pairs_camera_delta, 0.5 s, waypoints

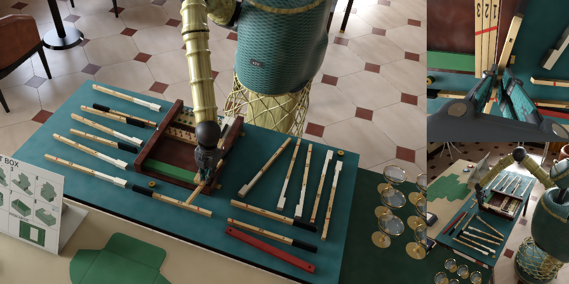R -22 125 1469, -2 68 73, 85 40 -34, 11. Base. Camera 2050, 2 -68 -73

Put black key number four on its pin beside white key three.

position x=-2 y=-82 z=+4 rotation rx=-1.0 ry=-4.2 rz=-3.2 grip=-11
